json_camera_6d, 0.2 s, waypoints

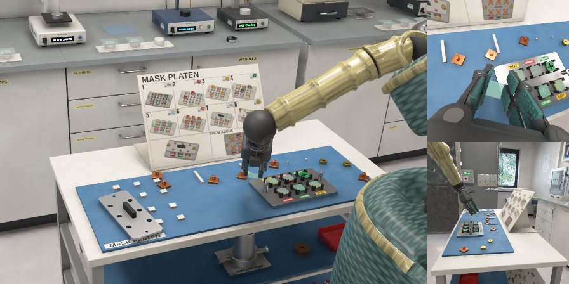R 116 70 1750, -1 47 88, 99 11 -5, 29. Camera 963, 6 -89 -46
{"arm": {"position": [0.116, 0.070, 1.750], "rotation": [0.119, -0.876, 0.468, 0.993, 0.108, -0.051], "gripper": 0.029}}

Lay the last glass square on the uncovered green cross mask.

{"arm": {"position": [0.144, 0.062, 1.762], "rotation": [0.247, -0.864, 0.439, 0.964, 0.174, -0.199], "gripper": 0.020}}
